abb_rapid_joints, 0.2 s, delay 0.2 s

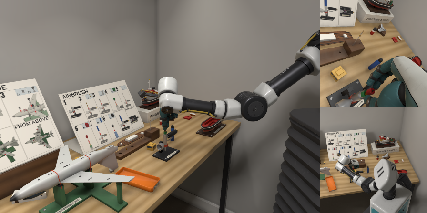R joints 46 -3 54 -40 -103 92, 570 -313 142, 0 0 -100, -14 -99 0, 16, tips 15 31 124, 23 62 125, 6 62 125, -10 40 66, -21 39 59. Torso joints 399. Base. Camera 641 625 538, -5 -95 -31, -100 5 0
MoveAbsJ [45.9,-2.8,54.4,-39.9,-103.3,92.0], vmax, fine, tool0;
g_MoveTo 16.4;
Set_thumb [14.7,30.9,124.3];
Set_index [23.4,62.2,125.4];
Set_middle [6.5,62.4,125.4];
Set_ring [-10.0,40.2,65.9];
Set_little [-21.2,39.2,59.2];
Set_torso [399.4];
Set_base [0.0,0.0,0.0];

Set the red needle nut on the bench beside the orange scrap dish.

MoveAbsJ [46.1,-2.8,54.1,-39.8,-103.3,91.8], vmax, fine, tool0;
g_MoveTo 6.4;
Set_thumb [14.7,35.9,124.3];
Set_index [23.4,57.2,125.4];
Set_middle [6.5,57.4,125.3];
Set_ring [-10.0,40.1,65.7];
Set_little [-20.9,39.3,59.2];
